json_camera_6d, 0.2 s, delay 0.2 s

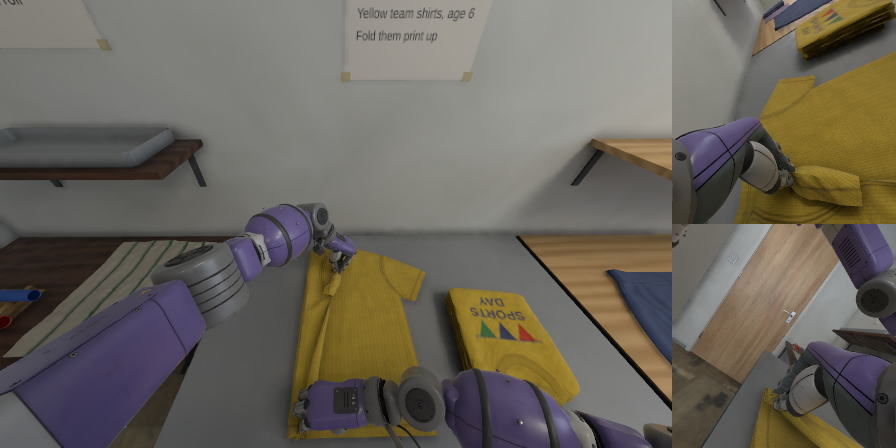R -55 368 416, -50 66 56, -87 -38 -32, 0, tips 15 37 125, 22 51 126, 3 51 127, -13 47 122. L 9 137 691, -16 79 59, -93 8 -36, 0, tips 14 -38 125, 22 -49 125, 4 -50 125, -12 -47 122. Base. Head 0 40. Camera 582, 0 -77 -64
{"right": {"position": [-0.055, 0.368, 0.416], "rotation": [-0.001, 0.642, -0.767, -0.866, -0.384, -0.320], "gripper": 0.000, "thumb": [0.015, 0.037, 0.125], "index": [0.022, 0.051, 0.126], "middle": [0.003, 0.051, 0.127], "ring": [-0.013, 0.047, 0.122]}, "left": {"position": [0.009, 0.137, 0.691], "rotation": [0.327, 0.606, -0.725, -0.931, 0.075, -0.357], "gripper": 0.000, "thumb": [0.014, -0.038, 0.125], "index": [0.022, -0.049, 0.125], "middle": [0.004, -0.050, 0.125], "ring": [-0.012, -0.047, 0.122]}, "base": [0.000, 0.000, 0.000], "head": [-0.002, 0.700]}

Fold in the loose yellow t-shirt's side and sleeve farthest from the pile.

{"right": {"position": [-0.049, 0.369, 0.415], "rotation": [-0.002, 0.641, -0.767, -0.883, -0.361, -0.300], "gripper": 0.018, "thumb": [0.015, 0.023, 0.124], "index": [0.022, 0.069, 0.126], "middle": [0.004, 0.069, 0.126], "ring": [-0.013, 0.072, 0.122]}, "left": {"position": [0.010, 0.138, 0.691], "rotation": [0.328, 0.606, -0.725, -0.931, 0.075, -0.358], "gripper": 0.015, "thumb": [0.015, -0.024, 0.124], "index": [0.022, -0.068, 0.126], "middle": [0.004, -0.065, 0.125], "ring": [-0.013, -0.070, 0.122]}, "base": [0.000, 0.000, 0.000], "head": [-0.002, 0.700]}
